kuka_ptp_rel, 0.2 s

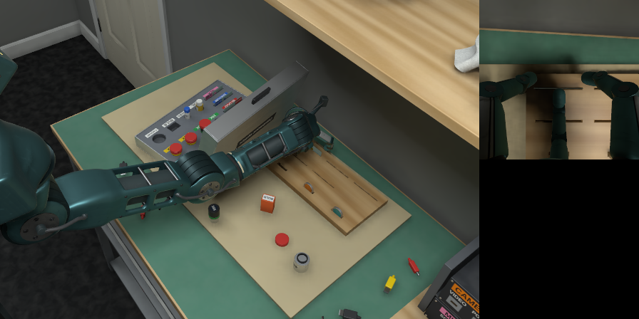R joints -1 61 35 47 -58 93, 790 82 904, 46 5 -88, -34 -91 -23, 45, tips 0 -46 152, 40 23 153, 1 -1 145. Torso joints 604. Base. Camera 92 -593 1900, 38 55 -75, 83 -55 1

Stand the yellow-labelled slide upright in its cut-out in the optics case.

PTP_REL {A1 -0.02, A2 0.44, A3 -1.37, A4 0.41, A5 0.62, A6 -0.77}
GRIP(45.7)
SET_middle({middle_x -1.6, middle_y 1.0, middle_z 1.7})
